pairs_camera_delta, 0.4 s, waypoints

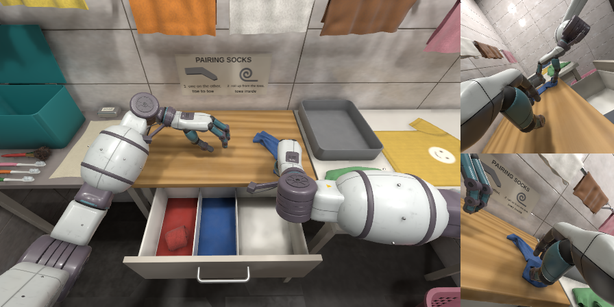R 174 25 690, 12 20 97, 21 -96 17, 31, tips 21 31 153, 30 83 154, 6 83 154. L -47 -29 714, 50 58 64, -87 34 37, 36, tips 21 -30 153, 30 -86 154, 6 -86 154. Base. Head 0 48. Camera 1410, 0 -67 -74

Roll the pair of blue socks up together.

R: position x=-2 y=+4 z=-4 rotation rx=+10.8 ry=+1.9 rz=-1.9 grip=-4 thumb thumb_x=+0 thumb_y=+4 thumb_z=+0 index index_x=+0 index_y=-2 index_z=+0 middle middle_x=+0 middle_y=-1 middle_z=+0 | L: position x=+0 y=+0 z=+0 grip=+1 thumb thumb_x=+0 thumb_y=+0 thumb_z=+0 index index_x=+0 index_y=+0 index_z=+0 middle middle_x=+0 middle_y=+0 middle_z=+0 | base forward=+0 left=+0 turn_left=+0.0 | head pan=+0.0 tilt=-0.1
